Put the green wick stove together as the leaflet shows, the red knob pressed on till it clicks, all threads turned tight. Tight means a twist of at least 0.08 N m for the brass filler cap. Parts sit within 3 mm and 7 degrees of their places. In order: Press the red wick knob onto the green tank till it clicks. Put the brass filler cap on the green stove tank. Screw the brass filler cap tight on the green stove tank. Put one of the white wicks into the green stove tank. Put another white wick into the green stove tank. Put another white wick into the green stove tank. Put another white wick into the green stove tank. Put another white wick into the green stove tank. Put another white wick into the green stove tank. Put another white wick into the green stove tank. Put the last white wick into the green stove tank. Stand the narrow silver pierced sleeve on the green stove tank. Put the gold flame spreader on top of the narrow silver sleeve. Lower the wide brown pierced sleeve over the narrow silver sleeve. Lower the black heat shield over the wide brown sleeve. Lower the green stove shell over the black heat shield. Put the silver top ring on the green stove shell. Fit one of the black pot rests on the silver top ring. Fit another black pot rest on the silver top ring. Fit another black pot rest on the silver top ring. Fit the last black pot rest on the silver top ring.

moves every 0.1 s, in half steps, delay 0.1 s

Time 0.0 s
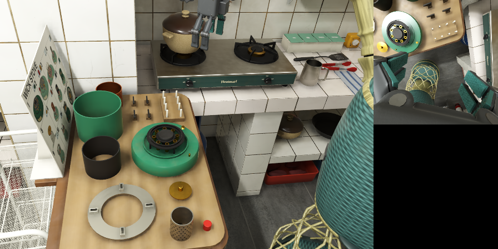C539 R524613496500600500542500591112e632544547

hold
B500500504
B500500514
B501500527
R498500495 B501500540
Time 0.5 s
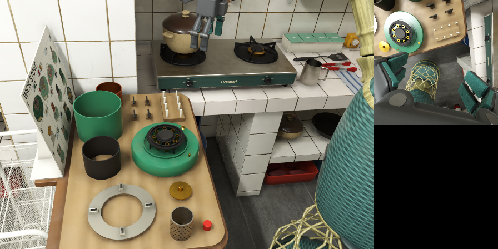C539 R523613493500600500541500591112e630544547

B502500552
B502500562
R499500497 B502500569
B502500573
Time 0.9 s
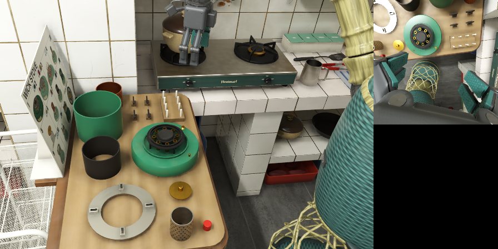C539 R512613467500600500524500597112e611544540

B502500575
R501500498 B502500574
B502500571
B502500565
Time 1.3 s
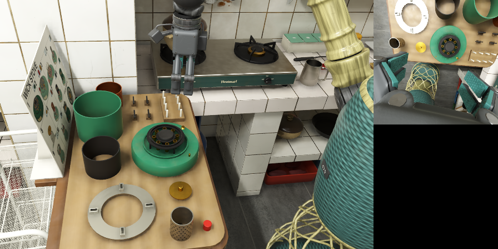C539 R505613432500600500502500600112e586544525

B502500557
B502500546
B501500533
R501498503 B500500520
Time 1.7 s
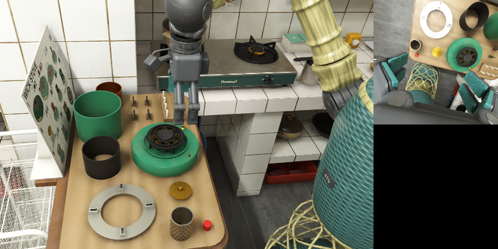C539 R505613407500600500486500599112e569544510

R500498504
hold
R499500502
hold
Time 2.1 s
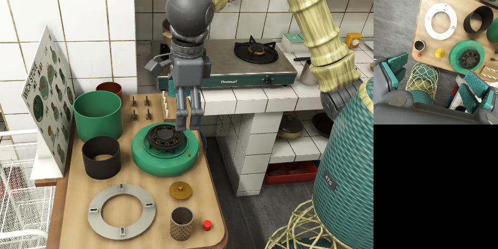C539 R506613404500600500484500599112e566544507

hold
R513508488500500500460
R527520474500500500460
R541542460500500500460
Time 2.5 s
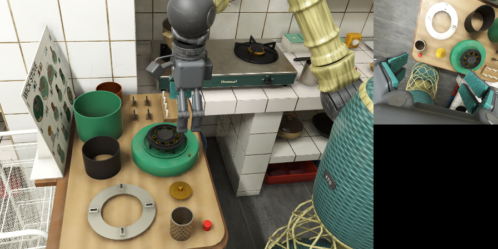C539 R507614402500600500484500599110e567544506

R550566451500500500460e494496470
R552588451500500500460e485502465
R547602454500500500460e481504459
R543610460498500499475e477508457
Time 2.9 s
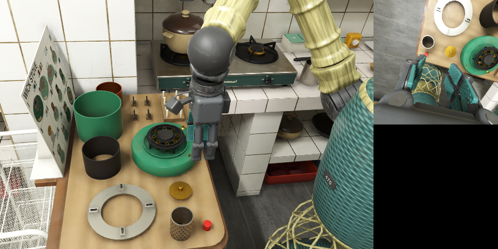C539 R518630392499600501484499599040e565543500

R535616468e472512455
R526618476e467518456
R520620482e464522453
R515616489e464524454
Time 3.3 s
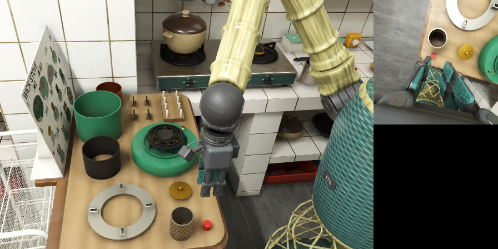C539 R524655385500600500484500599029e560545489

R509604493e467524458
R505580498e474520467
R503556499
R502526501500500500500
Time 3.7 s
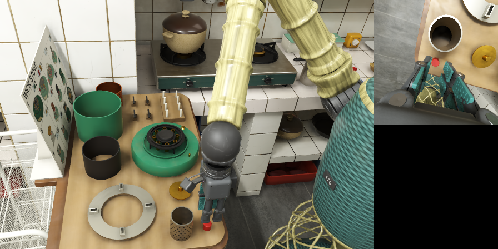C539 R526676384500600500484500599029e553550480

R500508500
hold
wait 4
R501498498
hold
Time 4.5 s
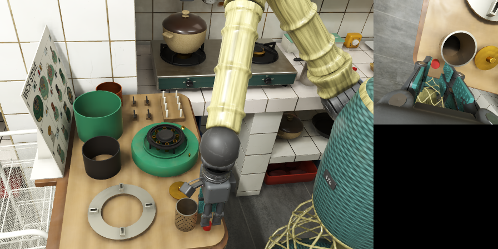C539 R526678384500600500484500599029e551551479

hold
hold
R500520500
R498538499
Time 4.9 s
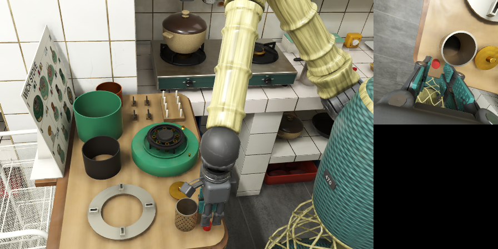C539 R526678384500600500484500599029e551551478

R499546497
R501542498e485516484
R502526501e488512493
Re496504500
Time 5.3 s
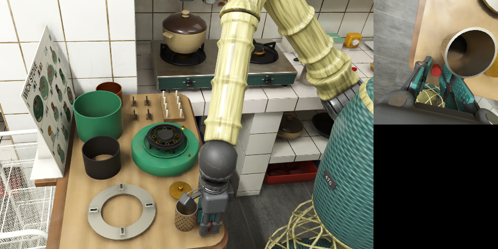C539 R526687383500600500484500599029e549554474

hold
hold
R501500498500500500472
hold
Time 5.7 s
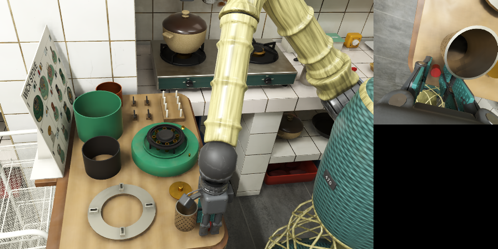C539 R526688384500600500484500599029e548554474

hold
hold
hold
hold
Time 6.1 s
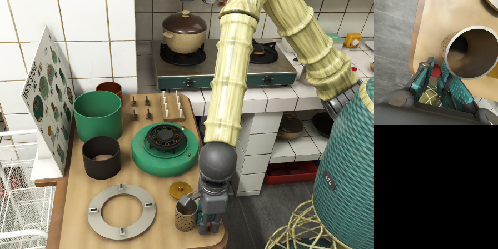C539 R526688383500600500484500599018e548554474

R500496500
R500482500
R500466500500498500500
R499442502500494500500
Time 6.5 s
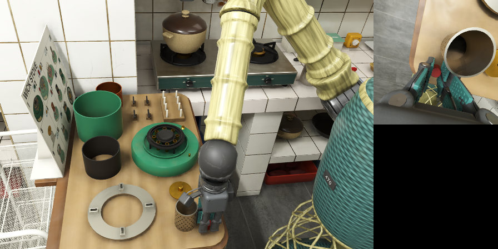C539 R526685383500600500484500599018e549554475

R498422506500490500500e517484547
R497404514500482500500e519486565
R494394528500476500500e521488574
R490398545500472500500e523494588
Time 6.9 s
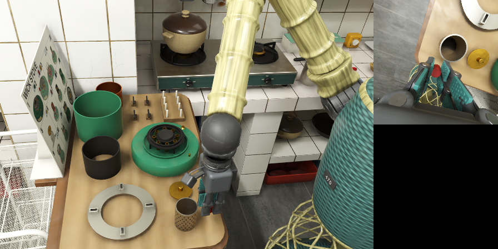C539 R525667386499600500474500596018e553550484

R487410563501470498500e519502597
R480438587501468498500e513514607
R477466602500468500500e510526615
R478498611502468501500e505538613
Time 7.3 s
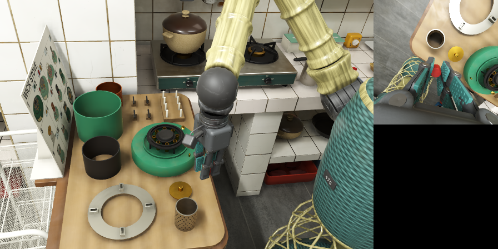C539 R522650401500600499453501588018e557550506

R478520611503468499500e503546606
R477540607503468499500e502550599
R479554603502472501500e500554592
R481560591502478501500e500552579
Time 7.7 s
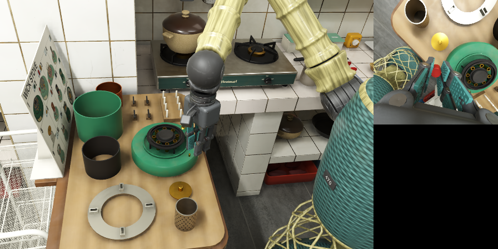C539 R517655425500600499433501575018e559560530

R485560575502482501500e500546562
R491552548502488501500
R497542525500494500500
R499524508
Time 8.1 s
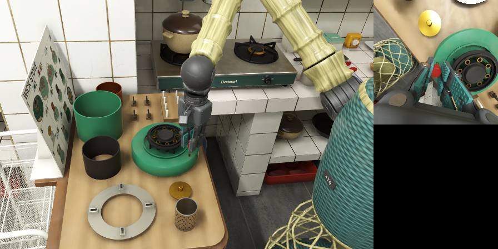C539 R514667439500600500425500566018e559570543

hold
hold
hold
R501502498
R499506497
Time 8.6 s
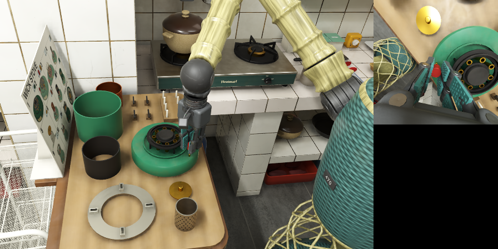C539 R514669440500600500425500566018e558571544

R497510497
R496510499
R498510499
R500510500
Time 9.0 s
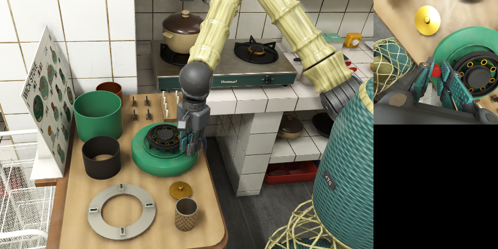C539 R514671439500600500425500566018e557571543

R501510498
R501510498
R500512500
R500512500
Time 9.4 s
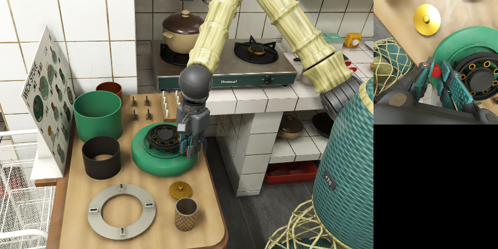C539 R514673439500600500425500566018e556572543

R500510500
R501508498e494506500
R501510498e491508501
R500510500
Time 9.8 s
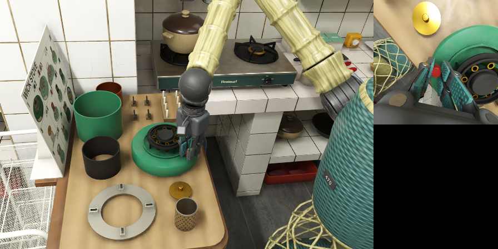C539 R514676439500600500425500566018e555572543

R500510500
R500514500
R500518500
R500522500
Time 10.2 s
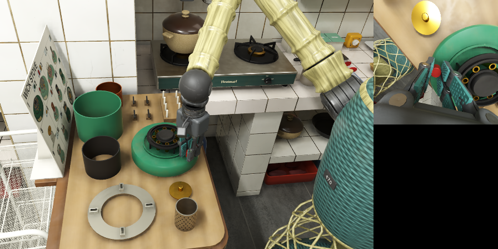C539 R514676439500600500425500566018e555573543

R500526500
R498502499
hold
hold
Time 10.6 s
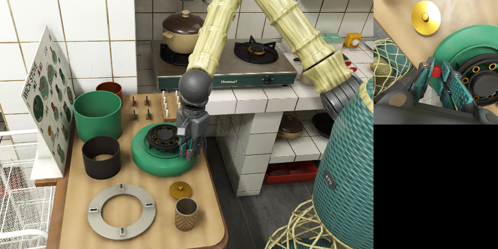C539 R513676439500600500425500566018e555572542

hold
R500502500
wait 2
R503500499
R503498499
